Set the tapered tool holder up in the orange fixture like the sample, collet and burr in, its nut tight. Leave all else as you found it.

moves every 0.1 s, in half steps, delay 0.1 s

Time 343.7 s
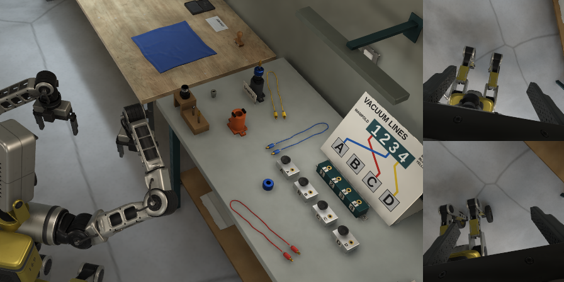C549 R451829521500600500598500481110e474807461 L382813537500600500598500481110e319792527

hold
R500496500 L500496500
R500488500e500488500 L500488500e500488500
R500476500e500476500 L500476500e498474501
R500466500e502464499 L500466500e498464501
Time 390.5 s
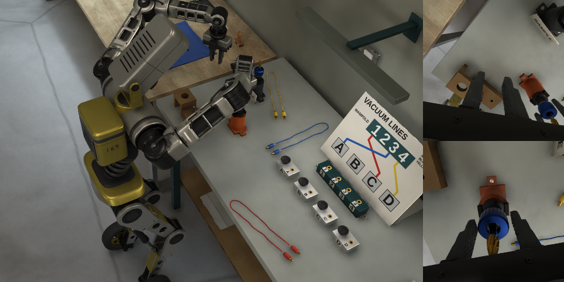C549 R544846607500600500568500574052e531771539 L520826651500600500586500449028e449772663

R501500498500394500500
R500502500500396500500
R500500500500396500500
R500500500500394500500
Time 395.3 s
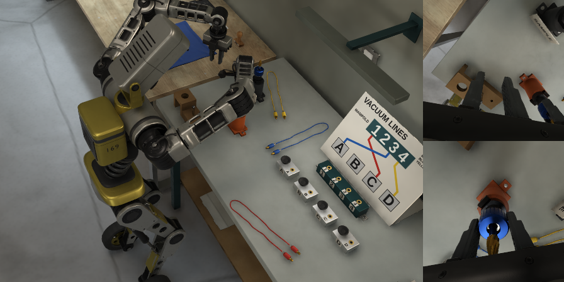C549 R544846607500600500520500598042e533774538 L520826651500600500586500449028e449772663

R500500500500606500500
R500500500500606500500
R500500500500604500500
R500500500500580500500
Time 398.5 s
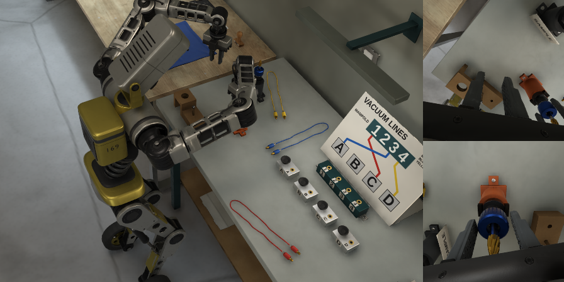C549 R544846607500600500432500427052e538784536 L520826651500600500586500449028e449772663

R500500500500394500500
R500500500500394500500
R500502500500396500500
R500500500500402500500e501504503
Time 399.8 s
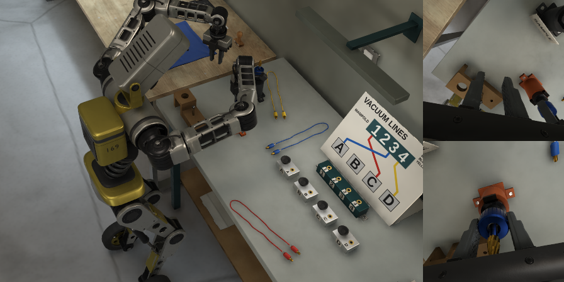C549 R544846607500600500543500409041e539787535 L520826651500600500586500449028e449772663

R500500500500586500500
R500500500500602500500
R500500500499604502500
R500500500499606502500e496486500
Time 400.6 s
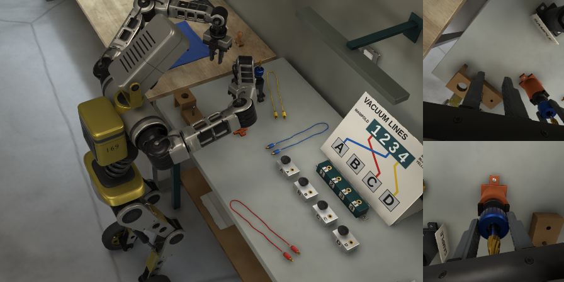C549 R544847607500600500421500439041e538784536 L520826651500600500586500449028e449772663

R500500500500604500500
R500500500500606500500e494482503
R500500500499606502500
R500500500499606502500
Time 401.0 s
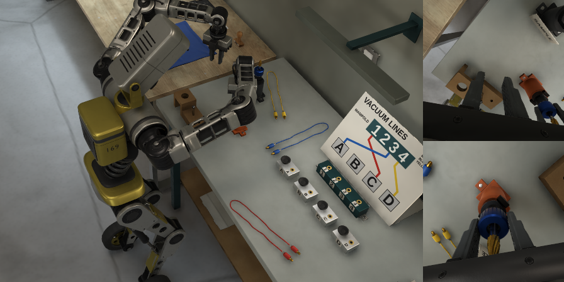C549 R544847607500600500403500525041e536780536 L520825651500600500586500449028e449772663

R500500500500606500500
R500500500500606500500
R500500500500606500500
R500500500500606500500e488480505
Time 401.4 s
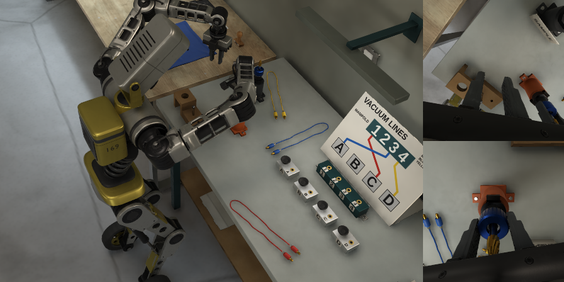C549 R544847607500600500452500588041e535777537 L520826651500600500586500449028e449772663

R500500500500604500500
R500500500500604500500
R500500500500606500500
R500500500500608500500
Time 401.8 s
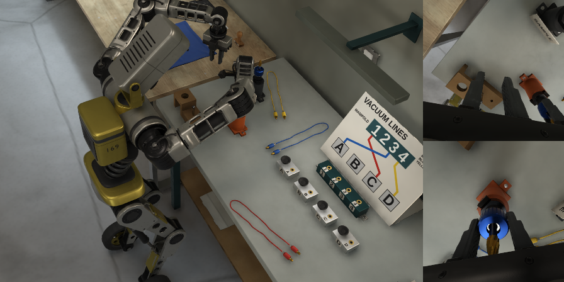C549 R544847607500600500529500596041e533774538 L520826651500600500586500449028e449772663

R500500500500608500500
R500500500500610500500
R500500500500602500500
R500500500500564500500
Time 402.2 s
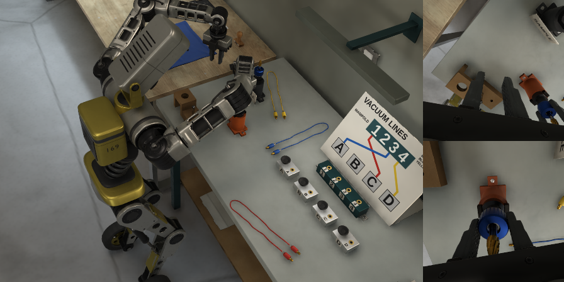C549 R544847607500600500588500547041e530770540 L520826651500600500586500449028e449772663

R500500500500526500500
hold
hold
R500500500500514500500
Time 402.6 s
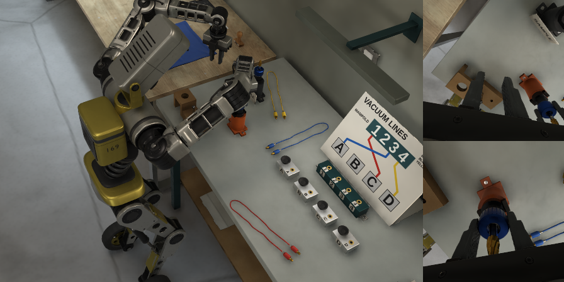C549 R544847607500600500596500529042e530770540 L520826651500600500586500449028e449772663

R500500500500526500500
R500500500500520500500
R500500500500508500490
R500500500500502500490
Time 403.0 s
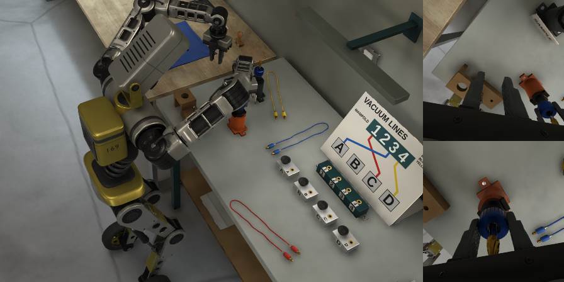C549 R544847607500600500599500516041e529769540 L520826651500600500586500449028e449772663

R500500500500500500490
hold
hold
R500500500500500500516
hold
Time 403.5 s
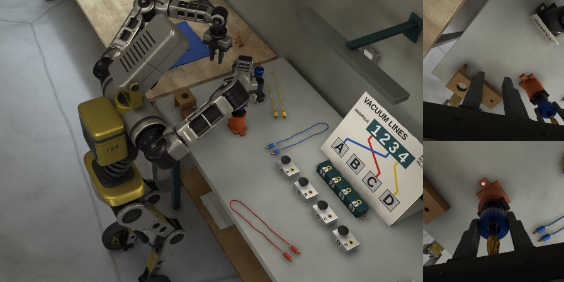C549 R544847607500600500599500516041e529769540 L520826651500600500586500449028e449772663

hold
hold
R500484500
R500458500
R500432500
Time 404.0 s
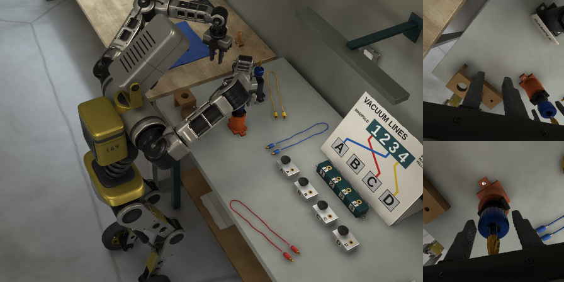C549 R544846607500600500599500516057e529769540 L520826651500600500586500449028e449772663

R500410500e481462493
R499402493500500500514e478458486
R490406479
R481434454
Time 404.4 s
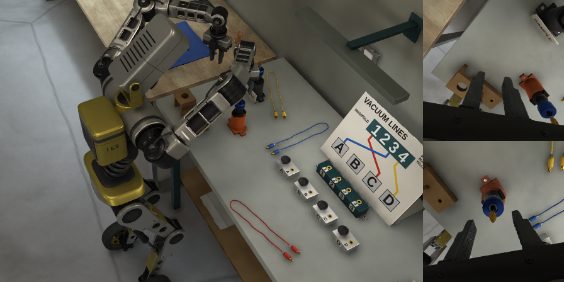C549 R544825606500600500599500516071e524758536 L520826651500600500586500449028e449772663

R471478426
R464508409
R462516404
R465514415
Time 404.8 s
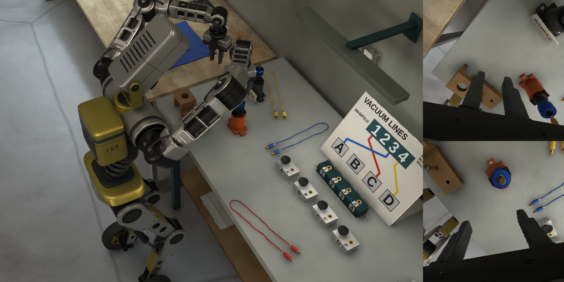C549 R537820589501600500599499516071e524750517 L520826651500600500586500449028e449772663

R475512435
R484508460
hold
hold
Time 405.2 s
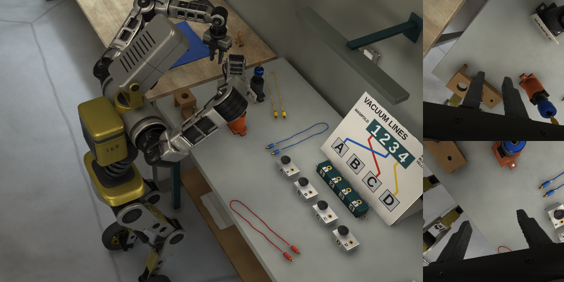C549 R532822577500600500599499516071e524748508 L520826651500600500586500449028e449772663

R500500500
hold
hold
hold
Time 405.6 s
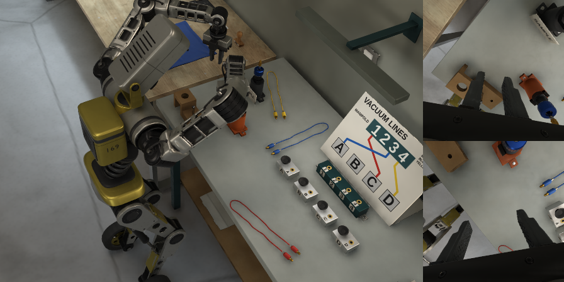C549 R532822577500600500599500516071e524748508 L520826651500600500586500449028e449772663

hold
hold
hold
hold
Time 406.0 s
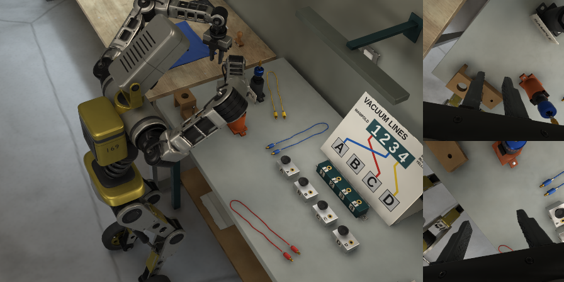C549 R532822577500600500599500516071e524748508 L520826651500600500586500449028e449772663

hold
hold
hold
hold
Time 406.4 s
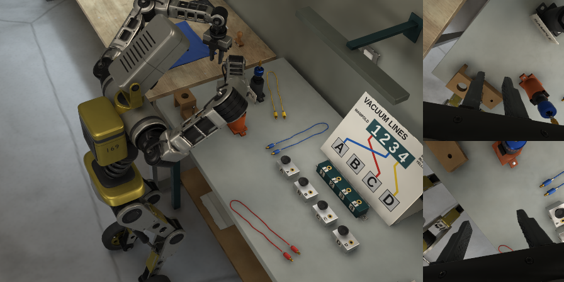C549 R532822577500600500599500516071e524748508 L520826651500600500586500449028e449772663

done
